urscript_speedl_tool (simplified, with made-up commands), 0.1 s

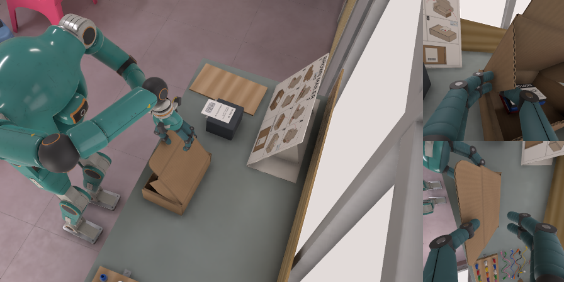R -43 1110 691, 25 96 -10, 90 -27 -35, 47, tips 0 -32 145, 12 32 147, -12 32 147. L -2 1262 781, 70 19 -69, -67 -15 -72, 0, tips 0 8 146, 12 -7 147, -12 -9 146. Base. Camera 1358, 5 84 53, 100 -6 0

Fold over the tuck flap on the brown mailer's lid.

right: speedl(in_tool([0.003, -0.077, 0.046, 0.00, 0.00, 0.00]), a=5)
right: rq_move(160)
right: set_thumb([0.000, 0.000, 0.000])
right: set_index([0.000, 0.000, 0.000])
right: set_middle([0.000, 0.000, 0.000])
left: speedl(in_tool([0.000, 0.000, 0.000, 0.00, 0.00, 0.00]), a=5)
left: rq_move(255)
left: set_thumb([0.000, 0.000, 0.000])
left: set_index([0.000, 0.000, 0.000])
left: set_middle([0.000, 0.000, 0.000])
set_base([0.000, 0.000, 0.00])
